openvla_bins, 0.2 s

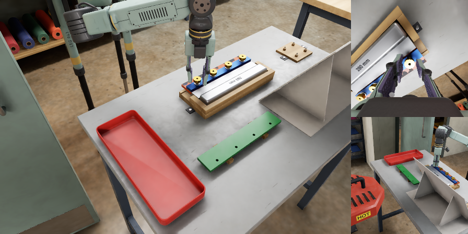R 70 -128 849, 1 69 73, -100 -2 3, 33. Base. Camera 603, -1 -69 -73

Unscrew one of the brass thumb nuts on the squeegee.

128 128 128 129 191 192 70 128 128 128
